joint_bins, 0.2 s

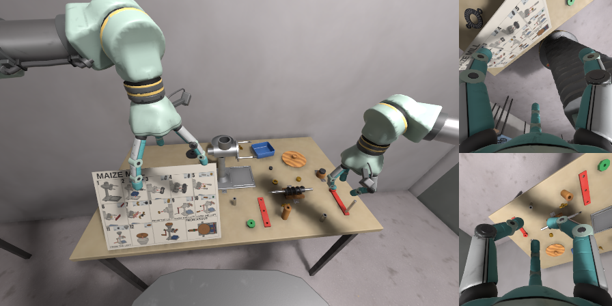R joints 111 62 -110 110 -115 102 159, 451 -349 1050, 3 -2 -100, 81 59 2, 45, tips 0 -31 146, 26 15 146, -26 15 146. L joints 123 36 -97 114 -97 112 -50, 397 146 1200, 0 0 -100, 0 -100 0, 142, tips 0 82 147, 71 -41 147, -71 -41 147. Torso joints 422. Base. Camera 109 0 1467, 76 1 -65, 1 -100 0

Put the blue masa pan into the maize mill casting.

128 128 128 128 128 128 128 81 128 128 128 128 128 128 128 128 128 128 128 128 128 128 128 128 255 128 128 128 128 128 128 128 128 128 128 139 99 151
